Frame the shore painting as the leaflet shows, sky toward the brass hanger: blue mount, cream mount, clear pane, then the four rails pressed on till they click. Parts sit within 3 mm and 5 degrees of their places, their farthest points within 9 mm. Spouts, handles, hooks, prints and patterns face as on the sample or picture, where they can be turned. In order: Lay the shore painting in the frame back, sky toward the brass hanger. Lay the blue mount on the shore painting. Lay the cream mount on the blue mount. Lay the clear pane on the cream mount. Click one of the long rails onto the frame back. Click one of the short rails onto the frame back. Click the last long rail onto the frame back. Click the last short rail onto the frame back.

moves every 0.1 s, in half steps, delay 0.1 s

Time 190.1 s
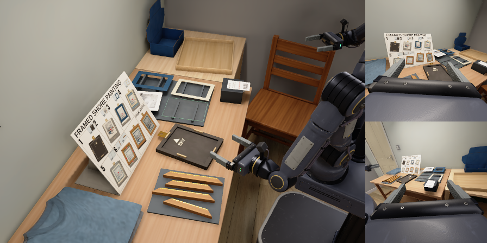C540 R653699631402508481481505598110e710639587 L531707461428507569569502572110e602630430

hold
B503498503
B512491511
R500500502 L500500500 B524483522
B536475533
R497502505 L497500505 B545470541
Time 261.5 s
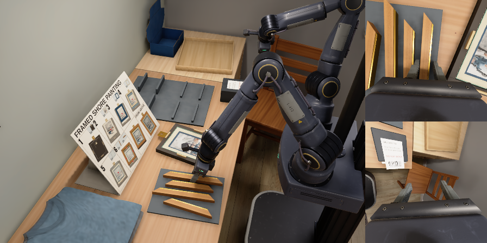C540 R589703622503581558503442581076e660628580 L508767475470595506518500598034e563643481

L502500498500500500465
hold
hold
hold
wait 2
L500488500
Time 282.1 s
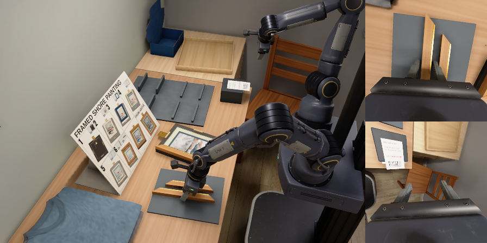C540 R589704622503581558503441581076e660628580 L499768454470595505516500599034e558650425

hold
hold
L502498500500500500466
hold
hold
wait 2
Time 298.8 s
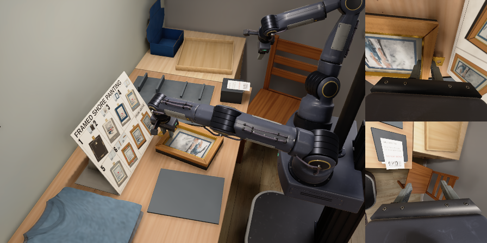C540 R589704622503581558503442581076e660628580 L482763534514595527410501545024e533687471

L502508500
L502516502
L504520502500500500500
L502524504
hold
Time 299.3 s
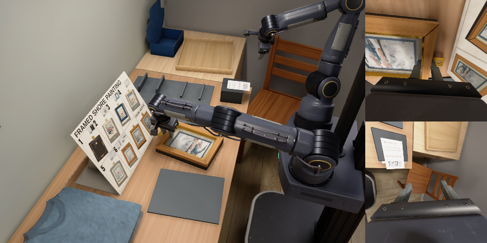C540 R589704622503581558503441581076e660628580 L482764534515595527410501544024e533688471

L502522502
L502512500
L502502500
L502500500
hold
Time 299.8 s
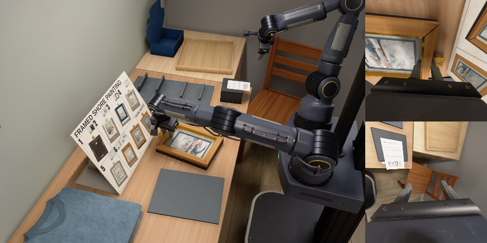C540 R589704622503581558503442581076e660628580 L482764534515595527410501545024e533688471

hold
hold
L502496500
hold
L502494500
hold
hold
L500494500500500502510
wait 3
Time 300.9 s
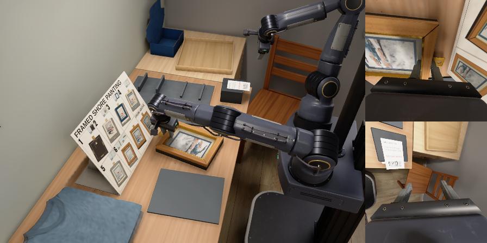C540 R589704622503581558503442581076e660628580 L482763534514595528411501545028e533687471

hold
hold
L504492496
L504474494500498500500
L510458486500496500500
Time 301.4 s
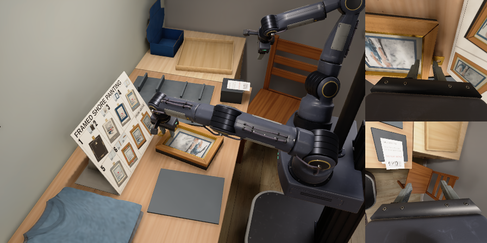C540 R589704622503581558503442581076e660628580 L482761534514595527410500544034e533685470

L518452474500492500500
L530450452500486500500
L543454430500480498500
L553458416500476498500
L559458406502472500500
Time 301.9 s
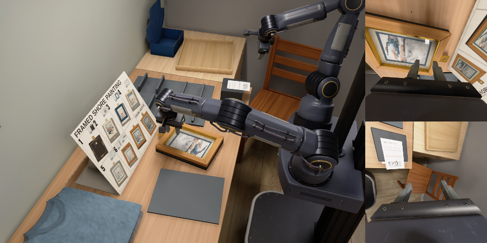C540 R589704622503581558503442581076e660628580 L490749521510595529405500531034e539667453

L565456401500470500500
L565456397500470498500
L563458402500472498500
L557462410500476498500
L547468428500480500500
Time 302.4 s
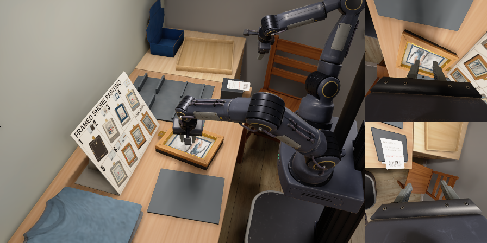C540 R589704622503581558503442581076e660628580 L506738495502595531400500505034e559646432

L530478452500486500500
L518488472
L506496490498498498500
L502498498
L502498500500500500500
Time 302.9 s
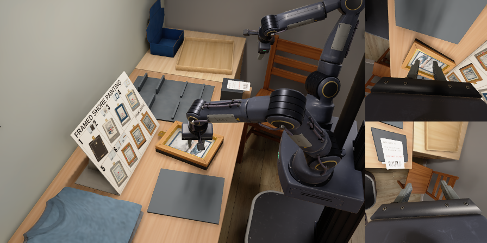C540 R589704622503581558503442581076e660628580 L510735489500595531400501498034e566642429

hold
hold
hold
hold
hold
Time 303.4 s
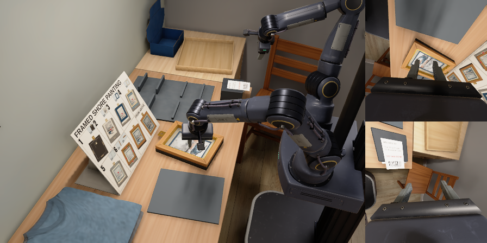C540 R589704622503581558503442581076e660628580 L510735489500595531400500498034e566642429

hold
hold
hold
hold
hold
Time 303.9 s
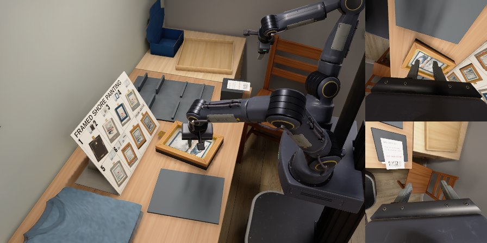C540 R589704622503581558503442581076e660628580 L510735489500595531400500498034e566642429

done
